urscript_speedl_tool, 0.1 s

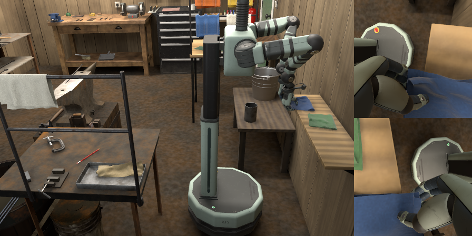R 644 809 1587, 69 65 32, -59 76 -27, 16, tips 14 27 104, 17 56 104, 4 55 105, -11 54 102. L 654 808 1682, 61 64 -47, 50 -77 -40, 17, tips 13 -25 105, 18 -54 106, 3 -54 105, -11 -54 102. Base. Camera 1724, -2 47 88, 100 4 0

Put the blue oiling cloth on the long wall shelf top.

speedl(in_tool([-0.002, -0.004, 0.002, 0.07, -0.01, 0.01]), a=5) # right
rq_move(172) # right
set_thumb([-0.003, -0.020, 0.001]) # right
set_index([-0.001, 0.018, 0.004]) # right
set_middle([0.004, 0.018, -0.001]) # right
set_ring([0.000, 0.019, 0.000]) # right
speedl(in_tool([-0.001, 0.007, 0.005, -0.07, 0.02, 0.02]), a=5) # left
rq_move(191) # left
set_thumb([0.000, 0.000, 0.000]) # left
set_index([0.000, 0.000, 0.000]) # left
set_middle([0.000, 0.000, 0.000]) # left
set_ring([0.000, 0.000, 0.000]) # left
set_base([0.000, 0.000, 0.00])
